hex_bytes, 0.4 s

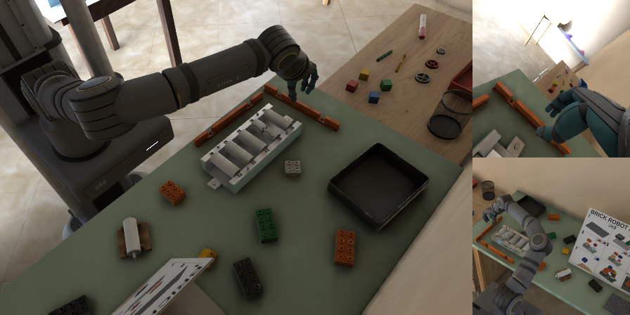R 119 593 631, 0 100 0, 70 0 72, 28, tips 12 19 105, 18 60 106, 4 60 106. Base. Camera 658, -4 80 60, 100 5 0

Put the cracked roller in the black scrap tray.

8034017B8800800800A46800800800800800800800800800800800800
